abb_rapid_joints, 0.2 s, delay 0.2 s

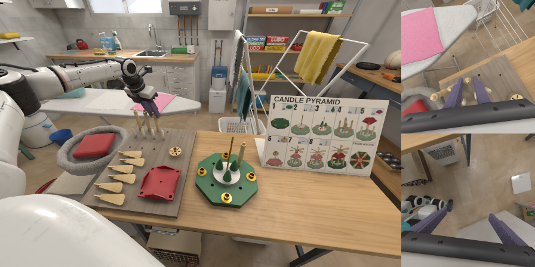R joints 50 124 -57 133 -75 75 -167, 222 -458 133, 0 0 -100, 1 -100 0, 128. L joints 108 69 -114 68 97 -66 5, 560 567 126, 34 4 -94, 12 -99 0, 31. Torso joints 390. Base. Head 31 39. Camera 143 45 510, 66 40 -63, 52 -85 0
T_ROB_R: MoveAbsJ [50.3,124.0,-56.9,133.0,-75.1,74.7,-167.2], vmax, fine, tool0;
T_ROB_R: g_MoveTo 128.0;
T_ROB_L: MoveAbsJ [108.1,69.1,-113.7,68.3,96.7,-66.3,5.1], vmax, fine, tool0;
T_ROB_L: g_MoveTo 30.6;
Set_torso [390.0];
Set_base [0.0,0.0,0.0];
Set_head [31.4,39.0];

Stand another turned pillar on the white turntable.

T_ROB_L: MoveAbsJ [107.6,68.9,-113.7,67.9,96.8,-65.8,4.9], vmax, fine, tool0;
T_ROB_L: g_MoveTo 0.0;
Set_head [31.2,38.9];
